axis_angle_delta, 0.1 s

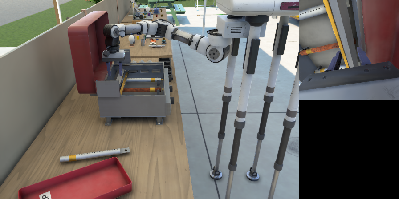R 796 107 184, 1 1 -100, 100 0 1, 49. Base. Camera 544 1379 674, 5 -89 -45, -100 -4 -3

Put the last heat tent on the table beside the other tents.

position: 0.0 0.0 -0.6; rotation: 0.46 -0.76 0.46 0.1
base: 0.0 0.0 0.0
